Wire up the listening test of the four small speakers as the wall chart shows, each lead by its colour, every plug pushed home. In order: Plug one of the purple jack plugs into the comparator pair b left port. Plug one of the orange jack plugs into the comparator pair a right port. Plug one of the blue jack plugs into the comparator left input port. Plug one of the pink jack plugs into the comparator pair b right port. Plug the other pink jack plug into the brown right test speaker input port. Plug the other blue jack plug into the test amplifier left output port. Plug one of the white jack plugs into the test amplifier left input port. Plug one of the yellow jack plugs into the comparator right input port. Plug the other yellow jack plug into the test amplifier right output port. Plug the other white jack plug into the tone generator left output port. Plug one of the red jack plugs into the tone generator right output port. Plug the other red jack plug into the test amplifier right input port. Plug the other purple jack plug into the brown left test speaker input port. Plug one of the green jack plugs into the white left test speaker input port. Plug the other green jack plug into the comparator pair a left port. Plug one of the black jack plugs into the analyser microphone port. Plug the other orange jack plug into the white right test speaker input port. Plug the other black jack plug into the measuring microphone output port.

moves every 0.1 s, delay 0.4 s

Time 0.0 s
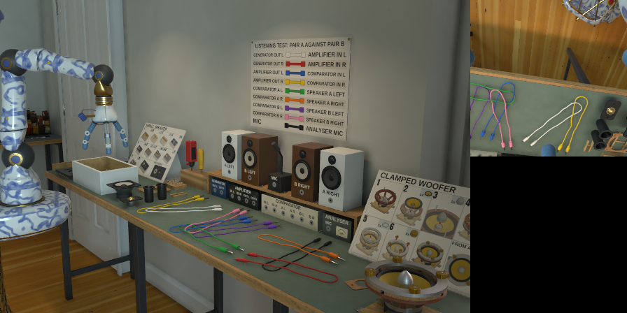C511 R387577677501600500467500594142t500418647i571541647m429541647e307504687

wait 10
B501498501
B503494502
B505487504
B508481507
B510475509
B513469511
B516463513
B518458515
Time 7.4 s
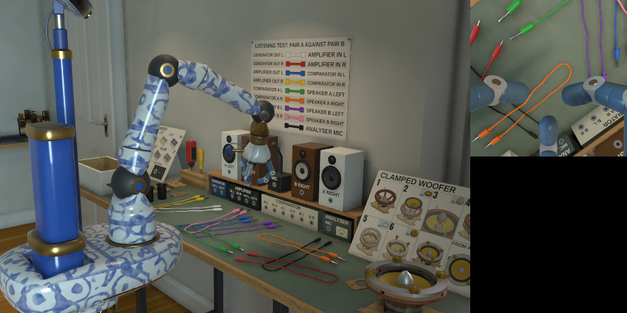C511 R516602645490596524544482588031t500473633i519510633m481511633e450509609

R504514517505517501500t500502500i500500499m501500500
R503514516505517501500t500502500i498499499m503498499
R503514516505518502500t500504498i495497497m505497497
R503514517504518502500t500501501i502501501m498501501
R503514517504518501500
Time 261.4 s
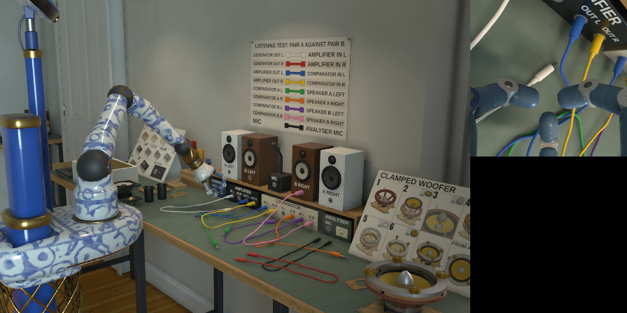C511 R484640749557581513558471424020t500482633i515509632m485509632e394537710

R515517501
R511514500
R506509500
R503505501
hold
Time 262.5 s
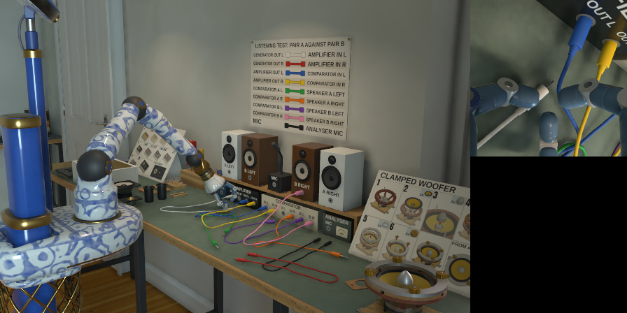C511 R495652749557582511556471423020t500482633i515509632m485509632e405547715

R499509499
R499507500
R500505500
R500504500
hold
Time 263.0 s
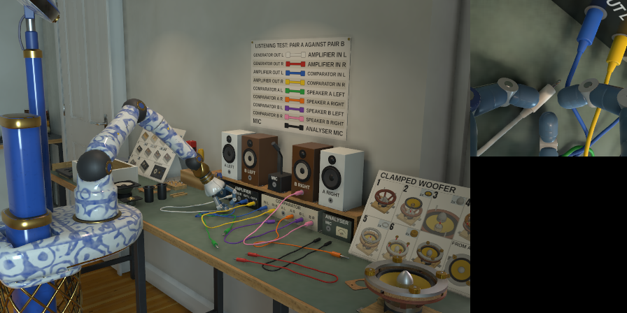C511 R495656749557582510555471422020t500482633i515509632m485509632e404550716

hold
Rt500502500i498499500m502499500
Rt500504500i496498500m504498500
hold
Rt500504500i496498500m504497500
Rt500501500i496498500m504497500
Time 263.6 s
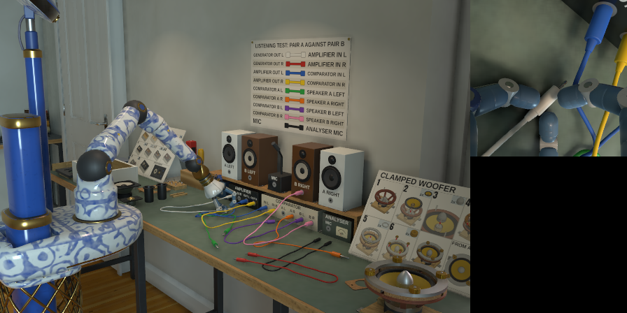C511 R494658749557582510555471422019t500482632i515509632m485509632e405551717

Rt500499500i496498500m500499500
Ri496498500m499500499
Rt500501499i499499499m502498498
Rt500504498i497498497m506496496
Ri496498497
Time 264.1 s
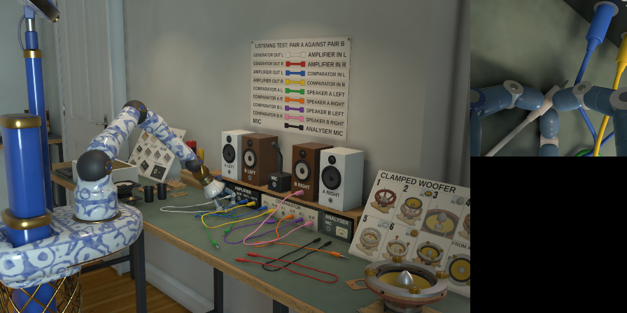C511 R494658749557582510555471422010t500486633i510506632m489507634e405551717

hold
Ri498499499
Rt500504498i499500500
Ri500500501m505495496
hold
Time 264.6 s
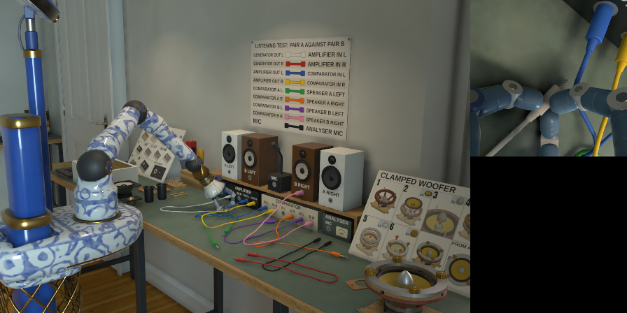C511 R494658749557582510555471422008t500486632i508505631m489507633e405552717

hold
R500498500
R499494501
R496489502500499500500i501501502
R492486503500498499500t500503498m503495497
R485482505500497499500m503494497
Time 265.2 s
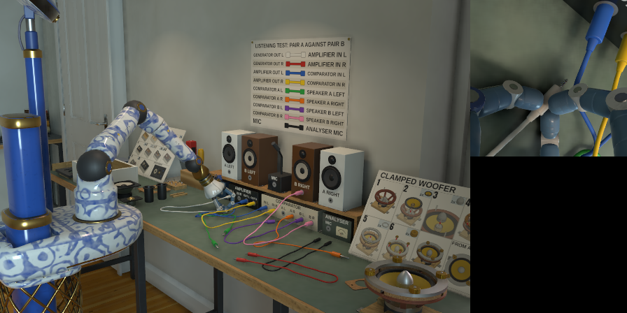C511 R494658749557582510555471422008t500486633i508504630m490507633e405552717

R479478509501495499500
R473475511501494499500
R468473513500493498500
R464474515500493498500
R464477517500492498500t500504497m504494496
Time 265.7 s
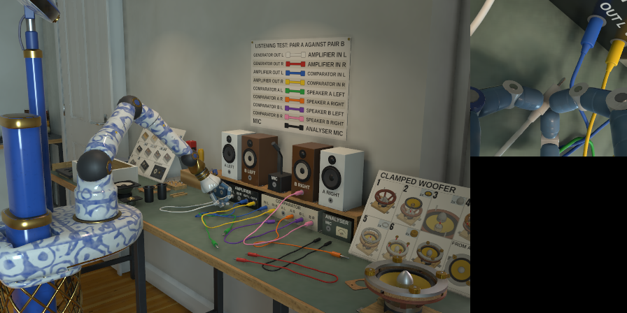C511 R489651751557581512558471424008t500486633i508505632m490507633e400547715

R469483521500491498500i499500499
R474490525501491498500m505493495
R481499529501492498500i500501500m504494496
R487506532501491498500m503495497
R494515536501491498500t500504498i501500501
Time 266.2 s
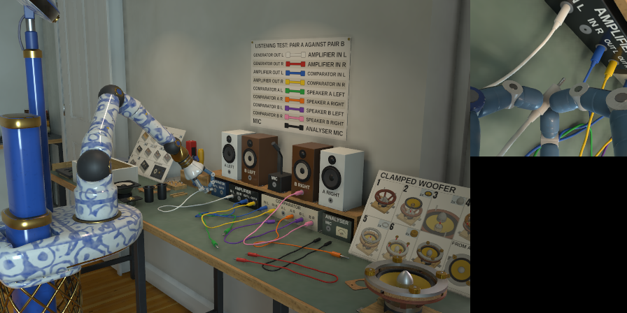C511 R471637760558579522567469433008t500486633i508505632m490507633e385536710

R500521539501491498500m503494496
R504524539502492498500t500504497i500499500
R507524536502492498500t500505497m504494496
R509521532502493499500
R510517527502495499500
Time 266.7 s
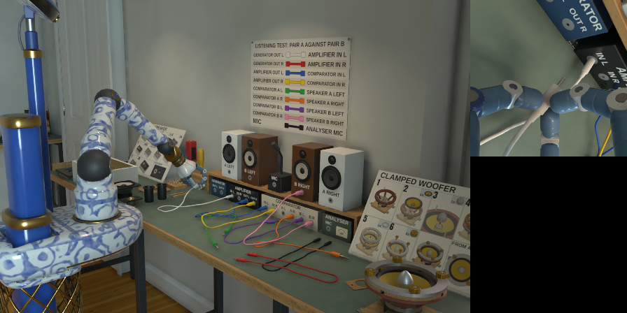C511 R463640778556576532576467444009t500485633i508505632m490507633e380540713

R509512521501496499500
R507508515
R507505509501499500500
R505502505t500504497m503494496
Ri500501500m503495497
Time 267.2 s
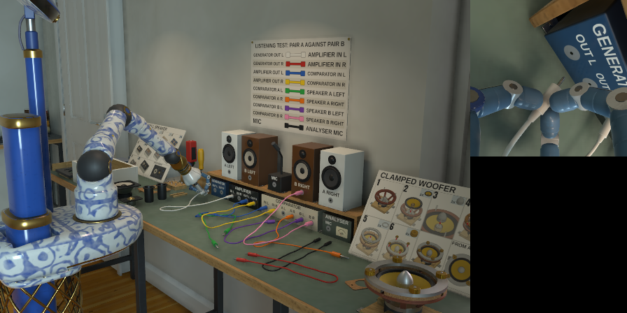C511 R467651795554574540581466452009t500485633i509505632m490507633e388555721

R501500500
hold
Rt500503498m502495497
hold
R501499501500502500500
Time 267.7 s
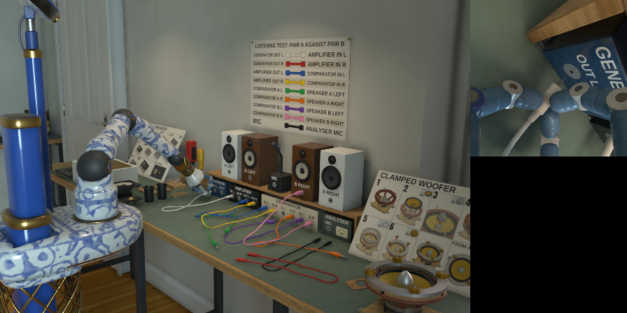C511 R470653799554573541582466453009t500485632i509505632m490507633e392560723

R501499502501505501500
R501499503501507501500
R502498503500506500500e495509503
R501499502500504500500
hold
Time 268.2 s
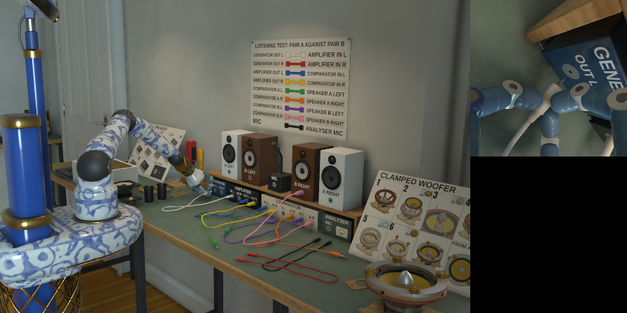C511 R470653800554573540581467452009t500485632i509506632m490507633e392561723

hold
hold
hold
R501500500
R502500501
R503500502501500499500
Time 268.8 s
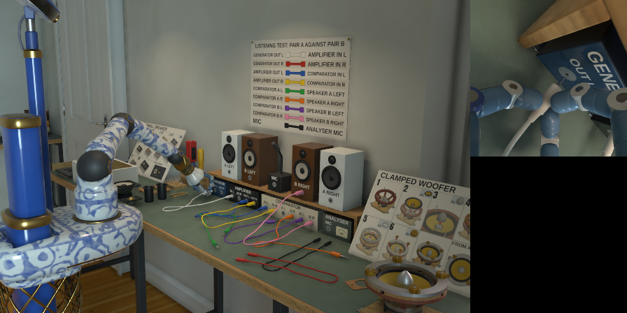C511 R470653801557574537577468445009t500485632i509506632m490507633e390564724

R504500502
R503500502
R502500502
hold
hold
R501499500502495496500t500505497i499498499m505495496
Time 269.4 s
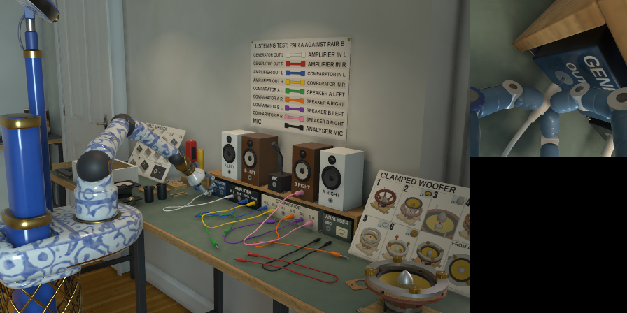C511 R472653801557573537577467445009t500485632i509506632m490507633e391565724

R501499499504491492500t500507495i496496497m508493493
R500499499504491492500t500507496i495496496m507494494
R500499499503493493500t500505497i498499499m505494496
R501499500502496496500t500506496i498500499m507493494
Rt500507495i498500499m508492493
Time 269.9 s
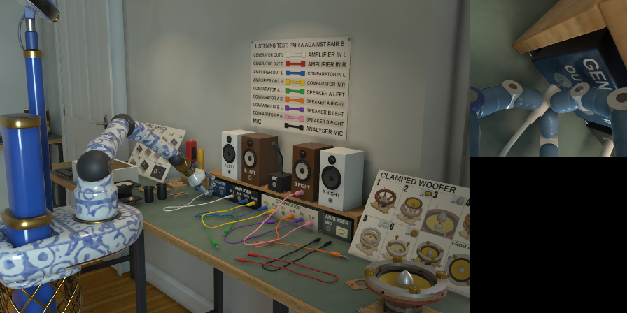C511 R472653802558570542578465448009t500485632i508505631m489507633e391565724

R502500502t500508495i497499498m510492492
R503500503t500509494i497498498m511491491
R504500504i496497498m512490490
R505500504t500510493m512490489
hold
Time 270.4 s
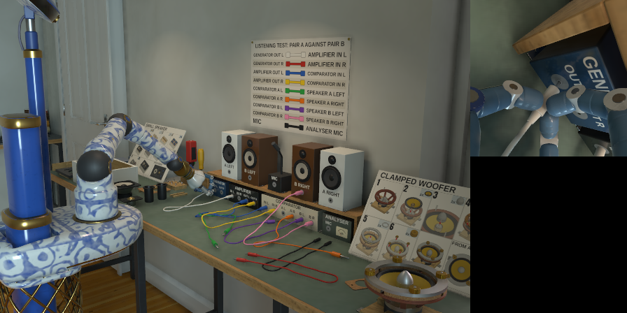C511 R472652802560563549580461454006t500486632i505503629m489507633e388565724

Ri497498499
hold
hold
hold
R501500501t500505497i499499500m507494495
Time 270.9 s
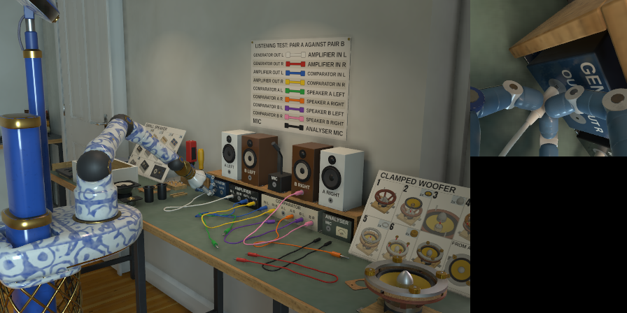C511 R473652803560563549580461454005t500486632i504503628m489506633e389566725

R500500500t500500501i499500500m501500500
R499501499502500498500t500499500i501500500m499500500
R498501498504500496500t500498500i502501500m498501500
R496502497505500494500t500497500i503502500m497501500
R496502496507500492500t500497500i503502501m497501500
R496501496506501493500i502501500
R497500497505501494500i503502501
Rt500501500i505503502
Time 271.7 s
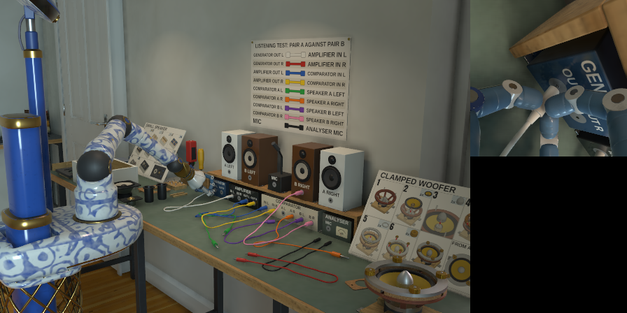C511 R473652803561560551579460453007t500485633i505503628m488507633e386567725

R499500500i505503503
Ri505502503
Rt500503500i500500502m503498499
Rt500506500i497498501m505497499
hold
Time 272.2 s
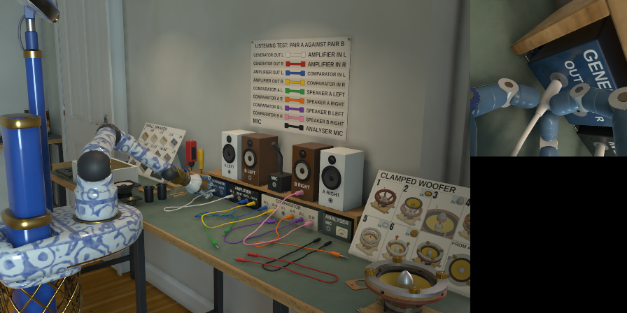C511 R471653801567549556574457449014t500482633i509506629m486508633e376575726

Rt500505500i496498500m504498500
Rt500499500i496498500m500500499
Ri496498500m500500499
Rt500499499i496498500
Rt500505497i496498497m506496497
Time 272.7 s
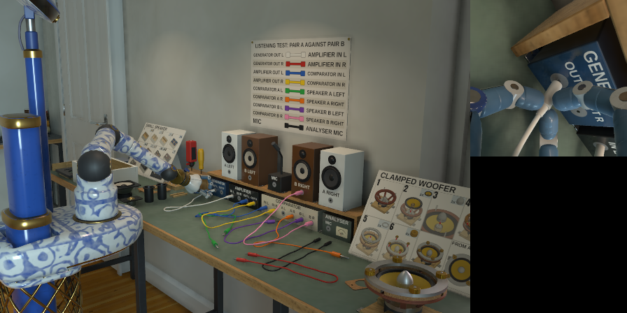C511 R471653801567548556574456449009t500487633i510506632m489507633e375576726

hold
R501500500t500506497i496498496m507496496
R501499500i496497496
R503499502t500506496i496497496m508495494
R504499503t500507496i495497496m509494493
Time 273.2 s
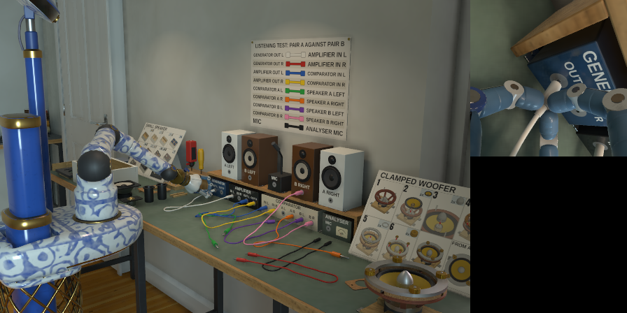C511 R471652801567548556574456448007t500487633i507504633m488507633e375576726

R506499504m510494493
R507499506t500508495i495497497
R507499506t500509494m511494492
R507500505m513494491
Rt500510493i496497499
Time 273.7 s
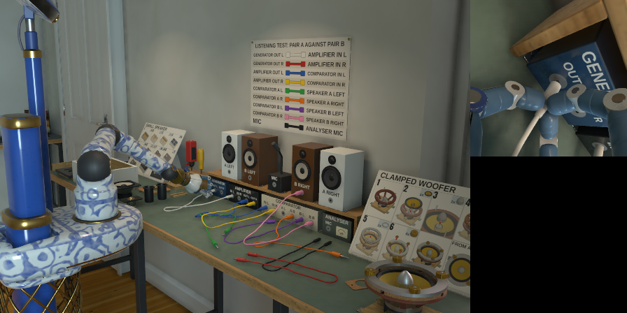C511 R471652801567548556574456449006t500487633i506504630m488507633e376576726

Rt500511493m515493490
hold
Rt500512492i495497499m516492488
hold
R504500503t500513490i494496498m517491486
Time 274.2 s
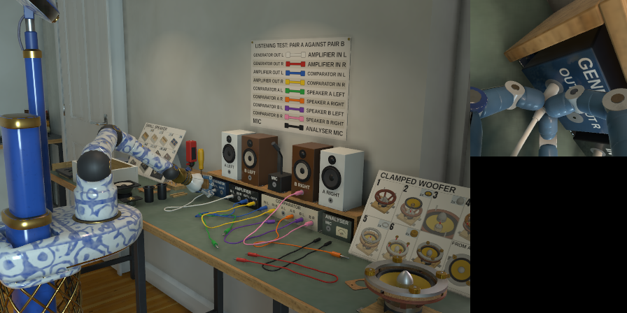C511 R473652803567549556574456449005t500487633i505503628m488506633e377576726

R505500503
R506500504t500514489i493496498m519490485
hold
R506500504t500514490i488493491
hold
Rt500515489i487492490m520489484
hold
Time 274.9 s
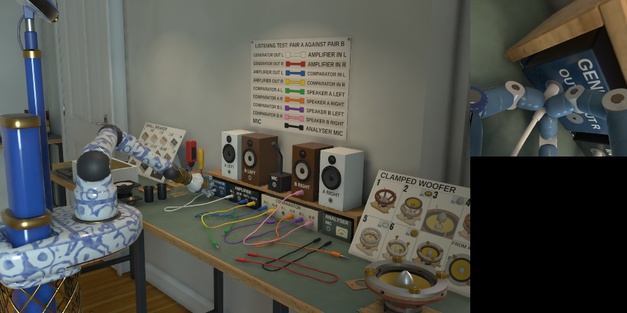C511 R473652803567549556574456449005t500487633i505503629m488506633e378576727

Rt500516488i487492490m521489483
R504501502t500517487i486492489m522489482
R502501501t500513491i489494492m518491487
R502500500t500505497i496498497m507496496
R502500500t500499500i500500499m499500500
R501500499t500498500i501501500
R500500499t500498500i502501500m498501500
R498498498t500497500i503502501m498501500
R496496496t500496500i504502501m496502500
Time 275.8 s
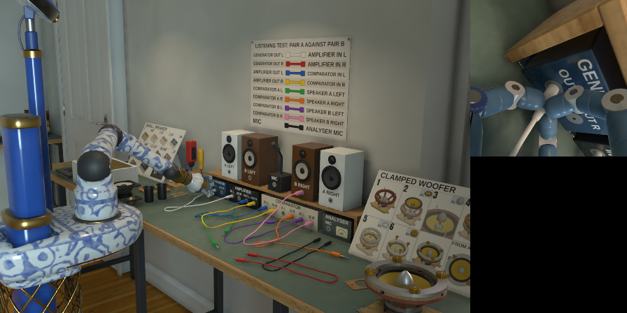C511 R473652803567549556574457449005t500487634i504502628m487506633e378576727

R497496497t500496499m497502500
Rt500499499i506503502m499501500
Ri506503503
Ri506503503m501500500
Rm501500500
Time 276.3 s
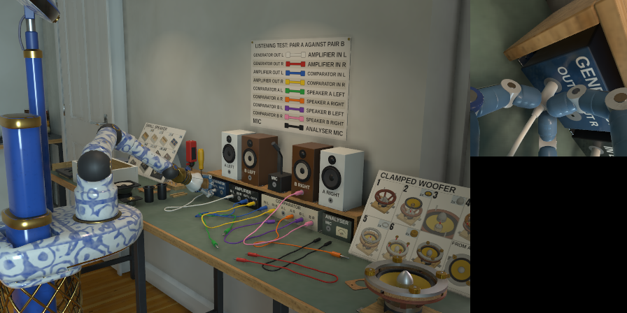C511 R472651802567548556574456448011t500483634i507504628m485507633e376575726

R499498499
R498496498i501501501
R495493496i501501501e493494498
R493492493e490492497
R491491492e488490496
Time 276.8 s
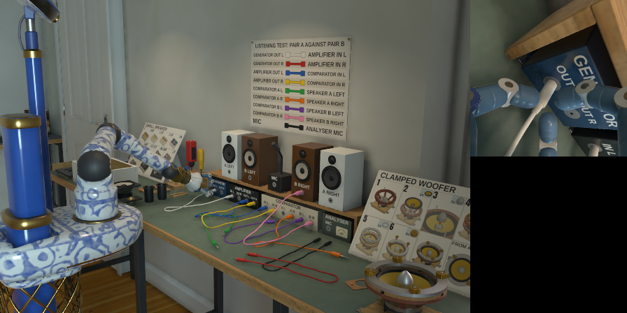C511 R472651802567548556574456448018t500482633i514508632m484508633e376574726

R490492492
R492494493
R495497495
R498499497
hold
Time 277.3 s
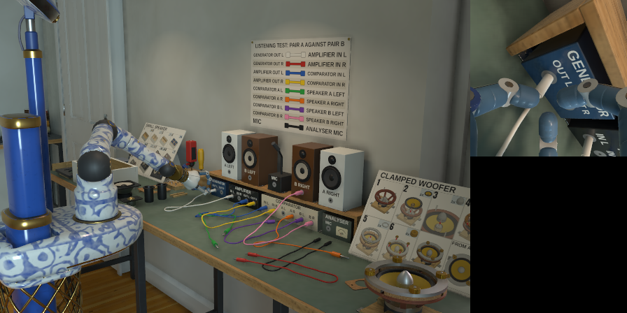C511 R469647799567548556574457449019t500482633i515509633m484508633e372571725

hold
hold
B500496500
B500484500
B500471500
B500463501
